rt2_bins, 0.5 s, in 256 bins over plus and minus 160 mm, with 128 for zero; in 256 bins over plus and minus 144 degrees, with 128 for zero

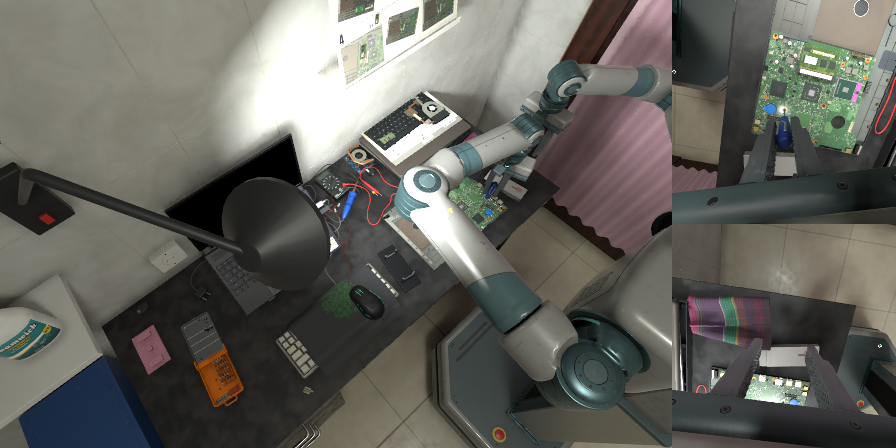R 497 -348 148, 0 0 -100, -100 1 0, 61. L 471 -157 119, 0 1 -100, 94 34 1, 19. Base. Camera 252 577 1131, 39 -27 -88, -65 -76 -5

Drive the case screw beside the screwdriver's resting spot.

0 128 128 128 128 128 128 134 128 126 129 128 128 180 255 128 128 128
